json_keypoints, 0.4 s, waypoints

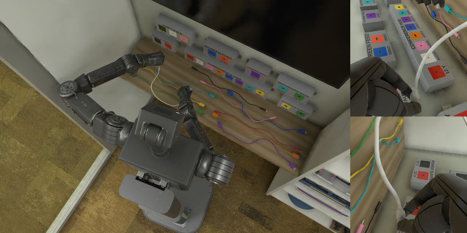R 473 73 982, 76 -23 -61, 37 92 11, 0, tips 10 30 105, 14 48 107, 5 38 52, -8 35 47, -18 35 43. L 543 250 1118, 78 10 -62, -12 99 1, 0, tips 13 -31 105, 13 -50 106, 5 -38 54, -8 -36 47, -18 -35 43. Base. Camera -148 -218 2504, 29 19 -94, 37 -92 -7
{"right": {"points": [382.2, 101.3, 1055.2, 469.4, 64.3, 980.9, 476.9, 82.7, 983.2], "thumb": [10.3, 30.4, 104.8], "index": [13.7, 47.8, 106.7], "middle": [5.2, 38.2, 52.4], "ring": [-8.0, 35.2, 46.8], "little": [-18.2, 34.7, 42.5]}, "left": {"points": [449.6, 237.5, 1191.6, 542.1, 259.9, 1117.9, 544.6, 239.9, 1117.7], "thumb": [12.8, -30.7, 104.7], "index": [13.0, -49.5, 106.2], "middle": [5.2, -37.5, 53.5], "ring": [-8.1, -36.0, 47.5], "little": [-18.4, -34.6, 43.0]}, "base": [0.0, 0.0, 0.000]}

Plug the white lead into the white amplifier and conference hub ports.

{"right": {"points": [483.0, 85.0, 1066.2, 576.1, 79.1, 990.2, 580.0, 97.8, 996.1], "thumb": [14.3, 48.2, 98.8], "index": [16.7, 28.0, 99.0], "middle": [5.2, 38.2, 52.3], "ring": [-8.1, 34.4, 47.4], "little": [-18.0, 34.7, 42.5]}, "left": {"points": [522.0, 256.1, 1218.4, 615.5, 253.9, 1142.5, 612.9, 234.1, 1142.6], "thumb": [14.8, -47.8, 98.7], "index": [16.0, -32.7, 99.2], "middle": [5.1, -37.5, 52.9], "ring": [-9.0, -35.6, 47.6], "little": [-18.5, -35.6, 42.8]}}
